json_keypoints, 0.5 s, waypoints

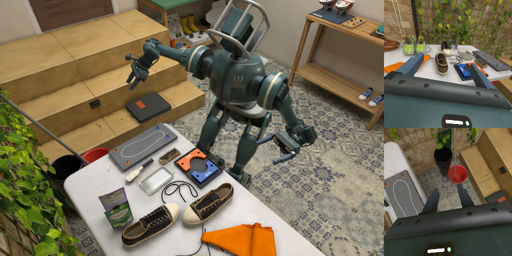R 369 -424 979, 47 -41 -78, -48 -86 16, 45. L 327 334 939, 88 -48 -7, -48 -87 -10, 110. Base. Camera 1055 516 1759, -56 -44 -70, -61 79 -1
{"right": {"points": [312.5, -375.1, 1072.7, 384.5, -396.7, 973.8, 353.3, -452.2, 984.2]}, "left": {"points": [221.6, 391.6, 947.9, 295.2, 277.7, 932.7, 358.0, 390.7, 946.0]}, "base": [0.0, 0.0, 0.000]}

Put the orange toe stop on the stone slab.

{"right": {"points": [360.9, -213.4, 1009.8, 432.9, -219.7, 909.3, 410.7, -275.7, 915.2]}, "left": {"points": [220.3, 393.1, 947.6, 294.9, 279.8, 932.6, 356.8, 393.3, 945.6]}, "base": [-0.2, 0.0, 0.000]}
